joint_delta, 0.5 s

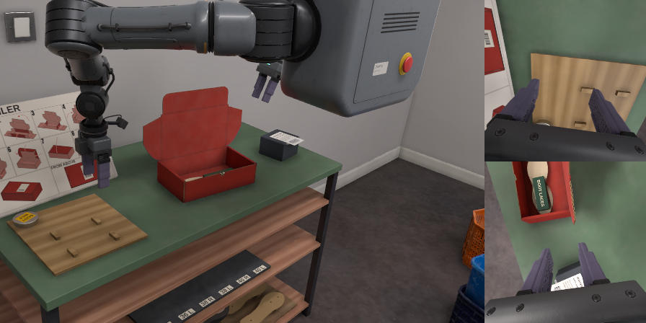R joints 90 58 -101 102 -63 13 -131, 488 -251 241, 3 38 -93, 100 -7 0, 40. L joints 86 50 -116 88 -60 -2 -144, 486 357 108, 0 0 -100, -100 4 0, 77. Torso joints 460. Base. Camera -555 872 707, 63 -65 -42, -68 -73 9

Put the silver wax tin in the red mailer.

R501500500500499500500500 L482503446262550632321500 B500500500
